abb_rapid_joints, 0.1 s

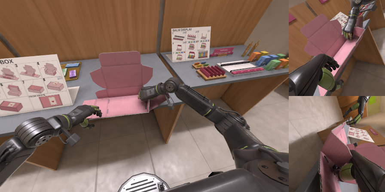R joints 43 40 -43 100 72 -58 -63, 535 -122 870, 53 6 -85, -2 100 5, 0, tips 14 41 124, 21 53 126, 4 52 123, -12 51 121, -28 50 109. L joints 24 53 -29 135 46 -63 21, 417 151 914, 23 -15 -96, -78 56 -27, 40, tips 15 -19 124, 21 -74 125, 4 -75 126, -12 -74 122, -28 -77 109. Torso joints 385. Base. Camera 97 -18 1356, 68 -16 -71, -23 -97 0
T_ROB_R: MoveAbsJ [42.6,39.8,-42.8,100.3,72.2,-58.2,-62.9], vmax, fine, tool0;
T_ROB_R: g_MoveTo 0.0;
T_ROB_R: Set_thumb [13.6,40.5,123.5];
T_ROB_R: Set_index [20.7,52.6,125.6];
T_ROB_R: Set_middle [4.0,52.1,123.4];
T_ROB_R: Set_ring [-12.2,50.7,121.1];
T_ROB_R: Set_little [-28.3,50.2,109.5];
T_ROB_L: MoveAbsJ [23.6,53.3,-28.8,134.9,46.0,-63.4,21.4], vmax, fine, tool0;
T_ROB_L: g_MoveTo 40.4;
T_ROB_L: Set_thumb [14.6,-19.0,124.5];
T_ROB_L: Set_index [21.0,-74.2,125.4];
T_ROB_L: Set_middle [4.4,-74.7,125.7];
T_ROB_L: Set_ring [-12.4,-74.4,121.6];
T_ROB_L: Set_little [-27.5,-77.2,109.2];
Set_torso [385.1];
Set_base [0.0,0.0,0.0];

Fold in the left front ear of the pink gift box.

T_ROB_R: MoveAbsJ [42.2,39.4,-43.3,99.1,72.2,-58.2,-63.5], vmax, fine, tool0;
T_ROB_R: Set_thumb [19.3,72.8,106.7];
T_ROB_R: Set_index [19.2,32.7,115.6];
T_ROB_R: Set_middle [4.5,46.0,120.6];
T_ROB_R: Set_ring [-11.7,47.3,119.8];
T_ROB_R: Set_little [-28.2,49.3,109.4];
T_ROB_L: MoveAbsJ [26.7,51.9,-31.7,127.4,52.0,-60.1,13.0], vmax, fine, tool0;
T_ROB_L: g_MoveTo 40.9;
T_ROB_L: Set_thumb [14.7,-19.1,124.5];
T_ROB_L: Set_index [21.1,-74.9,125.4];
T_ROB_L: Set_middle [5.0,-75.3,125.6];
T_ROB_L: Set_ring [-12.5,-75.2,121.7];
T_ROB_L: Set_little [-27.6,-77.7,109.3];
